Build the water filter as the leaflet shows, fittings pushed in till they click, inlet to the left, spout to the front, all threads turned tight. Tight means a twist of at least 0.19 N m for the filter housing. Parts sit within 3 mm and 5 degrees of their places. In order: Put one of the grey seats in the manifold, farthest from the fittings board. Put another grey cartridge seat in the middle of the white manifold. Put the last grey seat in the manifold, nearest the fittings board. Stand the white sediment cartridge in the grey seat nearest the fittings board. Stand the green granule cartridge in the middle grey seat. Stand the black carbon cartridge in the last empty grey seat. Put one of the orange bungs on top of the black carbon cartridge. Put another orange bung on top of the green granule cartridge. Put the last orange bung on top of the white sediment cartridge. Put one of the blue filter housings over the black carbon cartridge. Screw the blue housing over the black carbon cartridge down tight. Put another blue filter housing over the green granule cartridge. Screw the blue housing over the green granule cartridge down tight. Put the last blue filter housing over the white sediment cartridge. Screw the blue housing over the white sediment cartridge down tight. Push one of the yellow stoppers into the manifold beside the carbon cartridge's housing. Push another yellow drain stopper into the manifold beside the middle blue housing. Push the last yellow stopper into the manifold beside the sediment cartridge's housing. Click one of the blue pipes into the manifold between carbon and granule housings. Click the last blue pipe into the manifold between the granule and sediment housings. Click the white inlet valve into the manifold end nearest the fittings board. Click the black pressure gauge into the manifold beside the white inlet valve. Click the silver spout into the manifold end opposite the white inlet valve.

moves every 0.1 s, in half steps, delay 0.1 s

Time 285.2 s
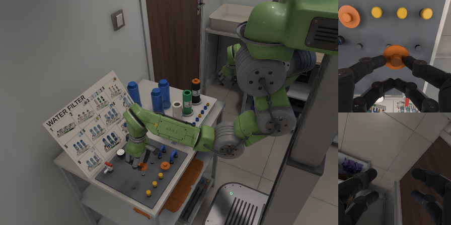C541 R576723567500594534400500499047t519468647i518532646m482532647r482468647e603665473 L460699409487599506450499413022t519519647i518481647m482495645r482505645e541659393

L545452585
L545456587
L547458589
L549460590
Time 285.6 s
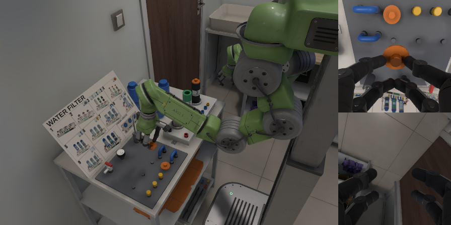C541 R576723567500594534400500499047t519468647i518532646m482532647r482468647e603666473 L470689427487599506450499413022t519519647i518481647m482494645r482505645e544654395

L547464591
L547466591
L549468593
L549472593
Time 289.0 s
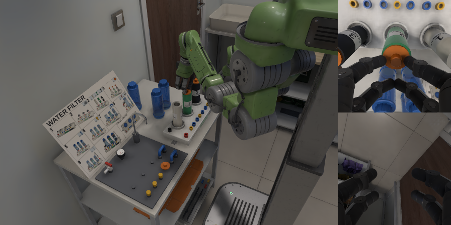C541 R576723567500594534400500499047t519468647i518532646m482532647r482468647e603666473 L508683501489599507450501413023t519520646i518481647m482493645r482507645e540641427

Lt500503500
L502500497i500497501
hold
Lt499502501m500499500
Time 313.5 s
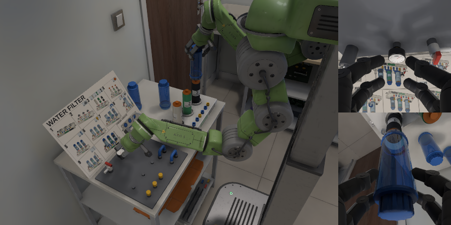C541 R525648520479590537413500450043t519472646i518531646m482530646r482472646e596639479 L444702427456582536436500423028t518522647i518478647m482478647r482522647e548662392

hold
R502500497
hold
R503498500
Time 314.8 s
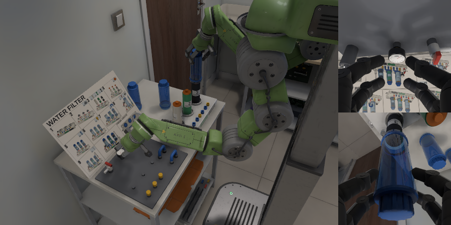C541 R525654520478590538413500450043t519472646i518531646m482530646r482472646e598643479 L444702427456582536436500423028t518522647i518478647m482478647r482522647e548662392

R504538498
R503548500
R502558501
R501562498
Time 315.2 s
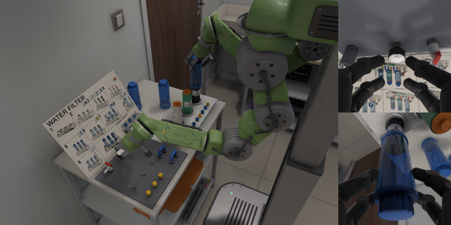C541 R525664520478590538413500450043t519472646i518531646m482530646r482472646e600648478 L445702427456582536436499423028t518522647i518478647m482478647r482522647e548662392

R501562498
R504560498
R504556498
R503544500
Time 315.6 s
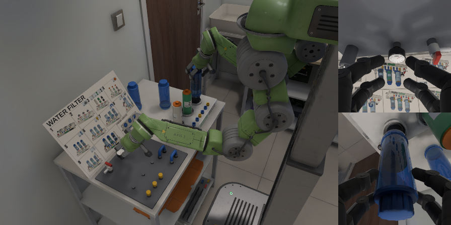C541 R525677520479590538413501450043t519472646i518531646m482530646r482472646e604655477 L445702427456582536436500423028t518522647i518478647m482478647r482522647e548662392

R503532500
R503524500
R503516500
R503508500
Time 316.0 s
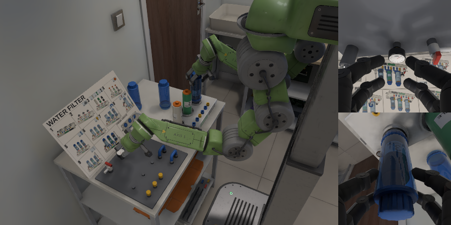C541 R525684520479590538413500450043t519472646i518531646m482530646r482472646e607658476 L445702427456582536436500423028t518522647i518478647m482478647r482522647e548662392

hold
hold
R503502500500518500500
R501502498500538500500
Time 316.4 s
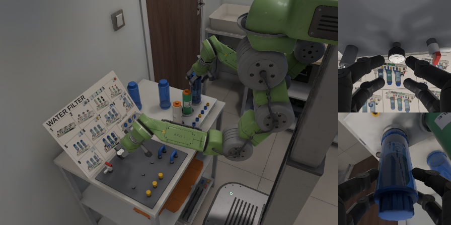C541 R525685520479590539413500451043t519472646i518531646m482530646r482472646e607658476 L445702427456582536436500423028t518522647i518478647m482478647r482522647e548662392

R500502497500556500500
R498502499500568500500
R498502499500574500500
R498502499500572500500
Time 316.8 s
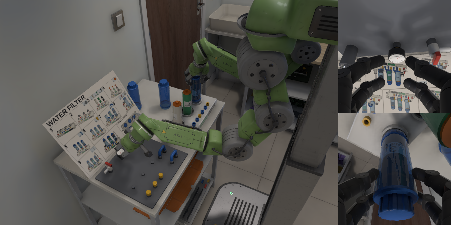C541 R525685519497590544400500492043t519472646i518531646m482530646r482472646e599657478 L445702427456582536436500423028t518522647i518478647m482478647r482522647e548662392

R500502500500562500500
R500502500500548500500e465472505 Le500502500
R503500500500528500500
R503500500
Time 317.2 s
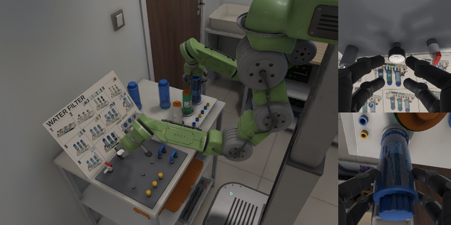C541 R525685519514590542405500533043t519472646i518531646m482530646r482472646e588652480 L445702427456582536436500423028t518522647i518478647m482478647r482522647e548662392

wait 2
R503502500t500509498i500486497m500486497r500512498
Rt500499500i500499500m500499500r500500501
Ri500501500m500501500r500499500
Rt500499500i500501500m500501500r500499500
Rt500499500i500501500m500501500r500499499
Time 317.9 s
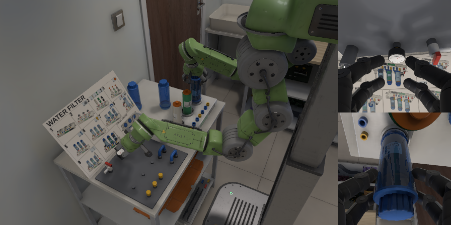C541 R524685519515590542406500534047t519470646i518533646m482532647r482470647e588651480 L445702427456582536436500423028t518522647i518478647m482478647r482522647e548662392

Rt500498500i500502500m500502500r500498500
Rt500494500i500505500m500504500r500494500
Ri500505500m500505500
R503498500i500503500m500502500
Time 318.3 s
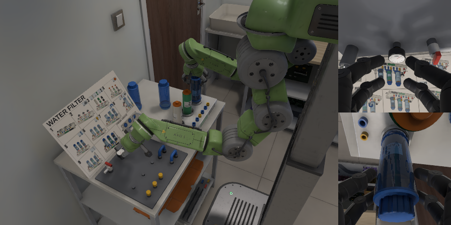C541 R525685519515590541406500534054t519466646i518536646m482535647r482466646e588651480 L444702427456582536436500423028t518522647i518478647m482478647r482522647e548662392

Ri500499500
Rt499500500m500499500
R503498500e503490500 Le500502500
R503496500499486502500e514494498
R504496501493462502500
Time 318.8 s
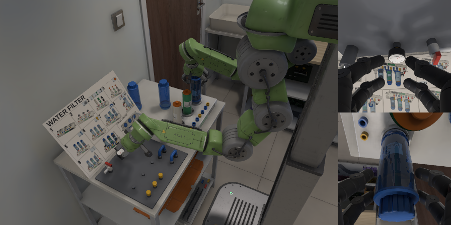C541 R525685519515590542406500533057t518464646i518536646m482536647r482464646e589650480 L444702427456582536436499423028t518522647i518478647m482478647r482522647e548662392

R507494501489434501500 Le497490500
R509490502482410501500
R507486503477396497500
R506484505475392490500
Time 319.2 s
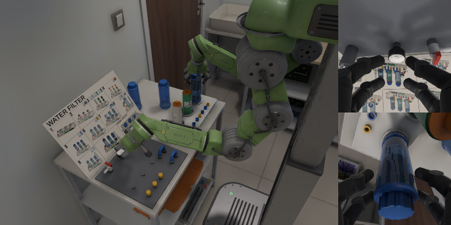C541 R525684519497593536401500489056t518464646i518536646m482536647r482464646e597653479 L445702427456582536436500423028t518522647i518478647m482478647r482522647e548662392

R502484507476392486500
R499484504478392480500
R498482503485392478500
R498482503490392477500
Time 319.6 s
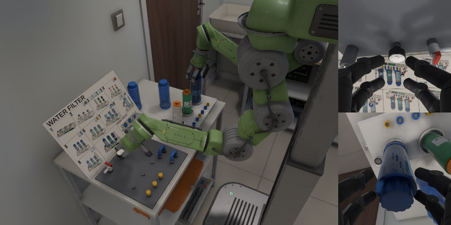C541 R525681520487599510438500422056t518464646i518536646m482536647r482464646e596647480 L445702427456582536436500423028t518522647i518478647m482478647r482522647e548662392

R500482503495392481500
R501484498500390487500e477468513
R502486497502390494500e484492508
R501490498502392497500e491500505
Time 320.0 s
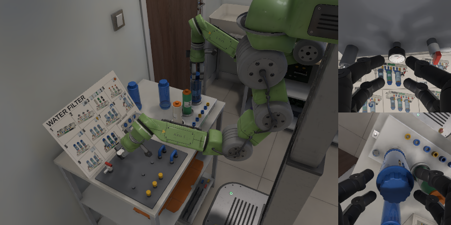C541 R525678520498600500514500401056t518464646i518536646m482536647r482464646e590637484 L444702427456582536436499423028t518522647i518478647m482478647r482522647e548662392

R502494501501392498500e495498503
R503498500500392500500
R503500500500392500500e502496497
R501498498502392501500e500506500 Le500496500
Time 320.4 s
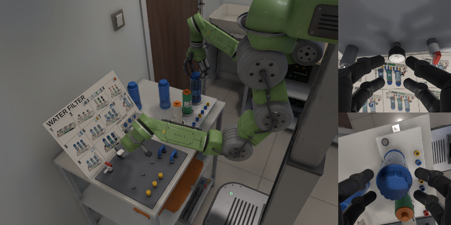C541 R525676520500600499586500449056t518464646i518536646m482536647r482464646e589636484 L445702427456582536436500423028t518522647i518478647m482478647r482522647e548662392

R501498498502392501500e496510502
R503498500502392501500
R503500500500390500500e501498498
R503498500500392500500e500498500
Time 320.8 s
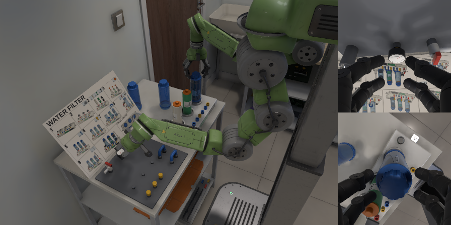C541 R525676520500600500599500516056t518464646i518536646m482536647r482464646e589637484 L445702427456582536436500423028t518522647i518478647m482478647r482522647e548662392

R502498501500392500500e500500500
R502498501500392500500
R501500498500402500500e501496498
R501500498502418501500 Le500496500
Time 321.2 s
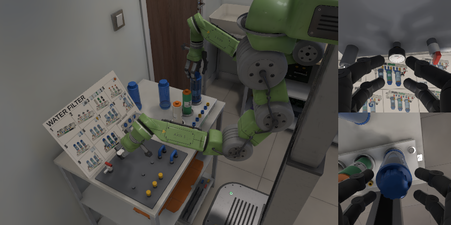C541 R525676520500600500557500582056t518464646i518536646m482536647r482464646e589636484 L445702427456582536436500423028t518522647i518478647m482478647r482522647e548662392

R503500500502446501500
R503498500500476500500
hold
hold
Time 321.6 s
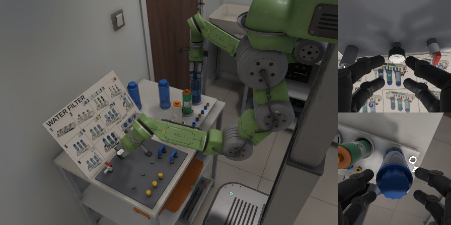C541 R525676520500600500518500598056t518464646i518536646m482536647r482464646e590635484 L445702427456582536436500423028t518522647i518478647m482478647r482522647e548661392

hold
Rt500505500i500495500m500495500r500505500
hold
Rt500505500i500495500m500495500r500505500
Rt500505500i500495500m500495500r500505500
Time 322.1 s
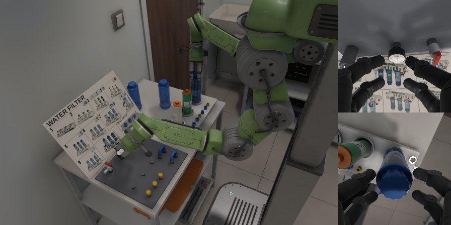C541 R525676520500600500518500598049t518467646i518533646m482533647r482467646e590634484 L445702427456582536436500423028t518522647i518478647m482478647r482522647e548661392

Rt500505500i500495500m500495500r500505500
Rt500505500i500495500m500495500r500505500
Rt500505500i500495500m500495500r500505500
Rt500505500i500495500m500495500r500505500
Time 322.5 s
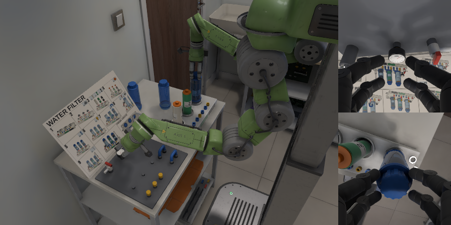C541 R525676520500600500518500598036t518474646i518526646m482527647r482473646e590634484 L445702427456582536436500423028t518522647i518478647m482478647r482522647e548661392

Rt500505500i500495500m500495500r500505500
Rt500505500i500495500m500495500r500505500
Rt501500500i500495500m500495500r500505500
Rt500499500i500500501m500495500r500505500
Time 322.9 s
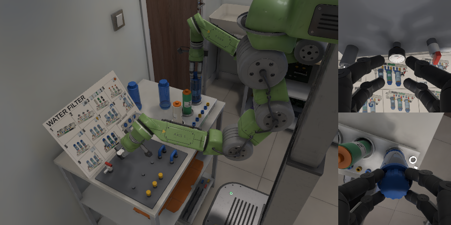C541 R525676520500600500518500598027t518479647i518522647m482522647r482479646e590634484 L445702427456582536436500423028t518522647i518478647m482478647r482522647e548661392

Ri500501500m500495500r500505500
Rt500507498i500491497m500492497r500508497
Rt500518493i500475489m500477489r500523489
Rt500526489i500464482m500466481r500535481
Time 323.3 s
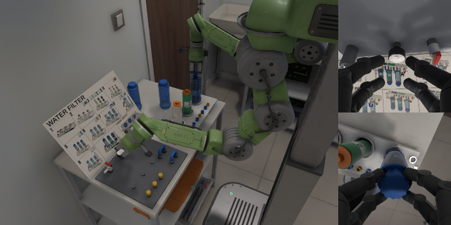C541 R525676520500600500518500598024t518479646i518520646m482517646r482482646e590634484 L445702427456582536436500423028t518522647i518478647m482478647r482522647e548661392

R501498498500514500500t500524489i500465482m500467482
R501498498500542500500t500524489i500465482m500467482r500533482
R501498498500572500500t499525487i500463479m500465479r500536479
R501498498500598500500t499528485i500459475m500461475r500540475
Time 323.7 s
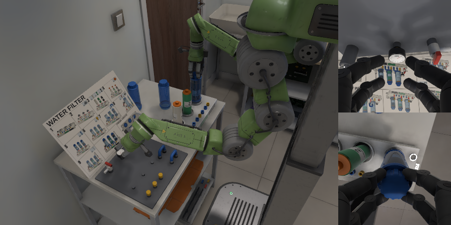C541 R525677520500600500538500592021t519482646i518518646m482515645r482484645e590635484 L445702427456582536436499423028t518522647i518478647m482478647r482522647e548661392

R501498498500612500500t499531482i500455471m500458471r500543471
R501498498500616500500t499531482i500455470m500457470r500544470
R501498498500614500500e496508502
R501498498500614500500e499500502
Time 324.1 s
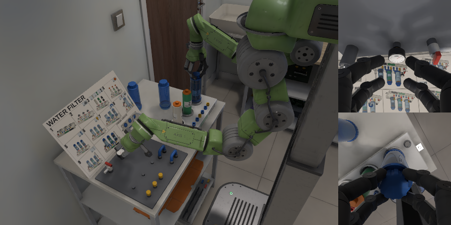C541 R525677520500600500594500535020t520483645i518518646m482515645r482484645e588640485 L444702427456582536436500423028t518522647i518478647m482478647r482522647e548661392

R501498498502616501500e499500502
R501498498502618501500e499500502
R501498498500616500500e498500503
R503498500500616500500e498498503
